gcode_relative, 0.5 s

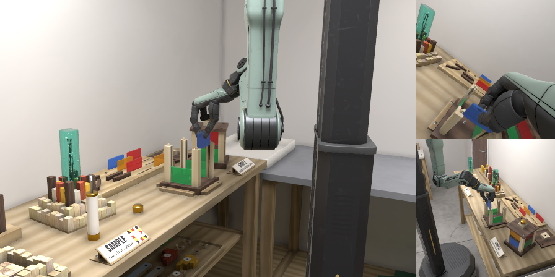R 287 -318 174, 14 -4 -99, 95 -27 15, 1, tips 20 46 149, 31 65 150, 8 66 149, -13 52 68. Base. Camera -4 1083 467, 19 -96 -21, -98 -19 1

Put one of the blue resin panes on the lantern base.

G91 G1 X0.0 Y0.1 Z-36.2 A0.0 B0.0 C0.0 S0.0
